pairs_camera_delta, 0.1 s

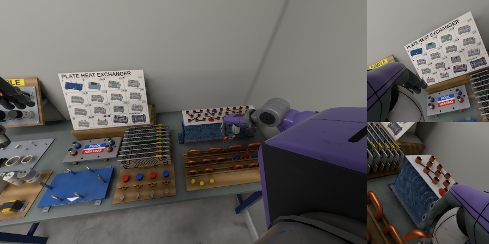R 198 59 571, 1 73 68, -54 -57 62, 8, tips 15 34 124, 24 58 125, 7 58 125, -10 42 57. L -321 -6 242, 0 72 70, 46 62 -64, 96, tips 15 12 123, 21 -106 124, 4 -106 125, -13 -107 122. Base. Head -27 44. Camera 608, 0 -72 -70

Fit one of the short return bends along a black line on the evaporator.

R: position x=+1 y=-40 z=-1 rotation rx=+0.0 ry=-6.1 rz=-5.9 grip=-8 thumb thumb_x=+1 thumb_y=+9 thumb_z=-3 index index_x=-1 index_y=-5 index_z=-2 middle middle_x=-1 middle_y=-5 middle_z=-3 ring ring_x=+0 ring_y=+1 ring_z=-1 | L: position x=+0 y=+0 z=+0 | base forward=+0 left=+0 turn_left=+0.0
